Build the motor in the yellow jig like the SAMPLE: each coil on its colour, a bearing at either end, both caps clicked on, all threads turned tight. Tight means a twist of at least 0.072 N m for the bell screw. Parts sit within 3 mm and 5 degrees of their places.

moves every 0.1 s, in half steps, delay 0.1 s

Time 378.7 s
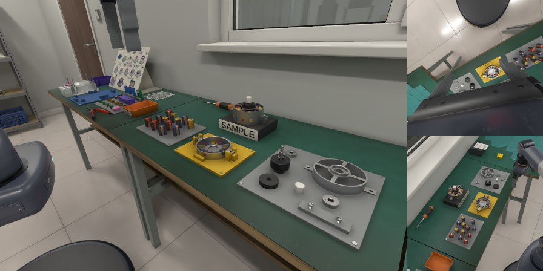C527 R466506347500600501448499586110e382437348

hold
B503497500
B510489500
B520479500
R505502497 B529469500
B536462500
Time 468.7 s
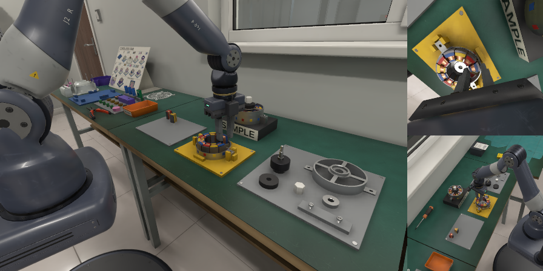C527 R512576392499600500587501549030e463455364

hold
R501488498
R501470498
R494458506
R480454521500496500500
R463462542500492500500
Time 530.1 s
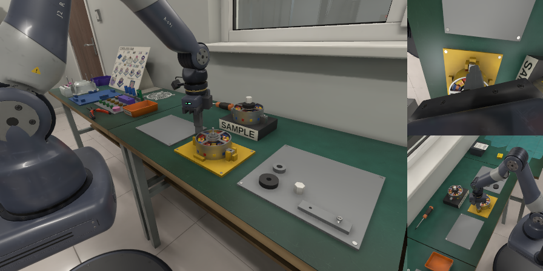C527 R492575402499600500528500596000e452450367

R492500497500386500500
R493500496500384500500
R493498496500384500500
R496498494500384500500
R497500495500386500500
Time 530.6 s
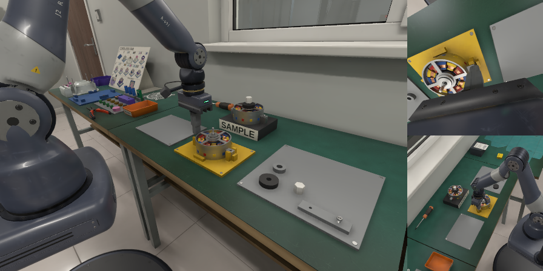C527 R490575402499600500428499570000e451449367

R498500493500384500500
R499498491500384500500
R499498491500384500500
R501500492500386500500
R503500492500384500500
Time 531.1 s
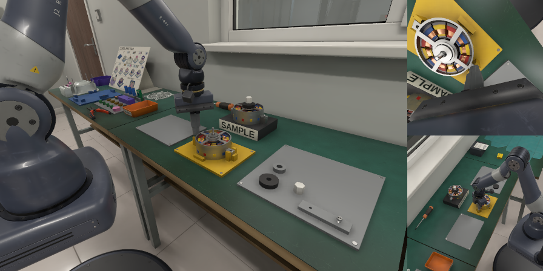C527 R490575400499600500409499459000e451449366

R504500493500394500500
R501506496500432500500
R501510498500486500500
R497508501500544500500
R497504503500590500500
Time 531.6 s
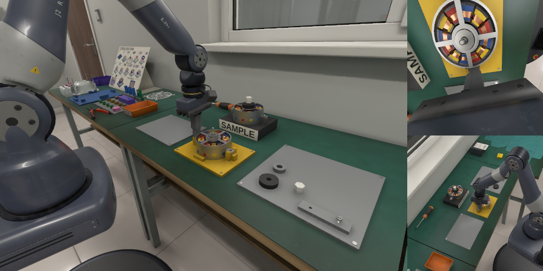C527 R490576399499600500430499429000e452449367

R497504503500612500500
R496504505500618500500
R498504506500618500500
R500504506500618500500
R501504504500618500500
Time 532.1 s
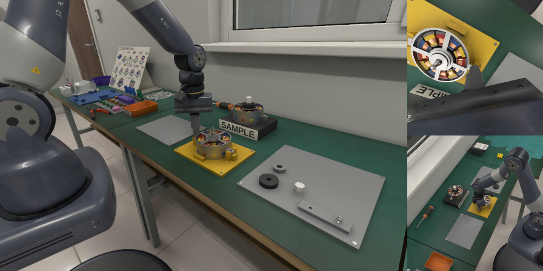C527 R490576401500600500404500526000e452450367

R503502505502618501500
R503502503502618501500
R503502503502620501500
R504502501500616500500
R504502501500616500500
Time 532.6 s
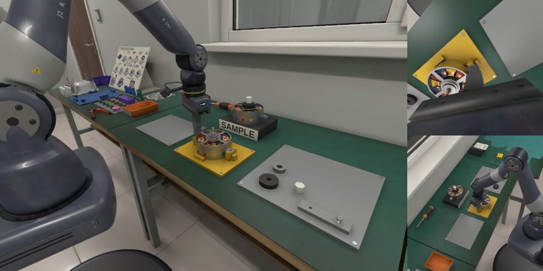C527 R491576402500600500467500594000e452450368

R504502499500618500500
R504502499502618501500
R505502497502618501500
R505502497502612501500
R503496497500570500500
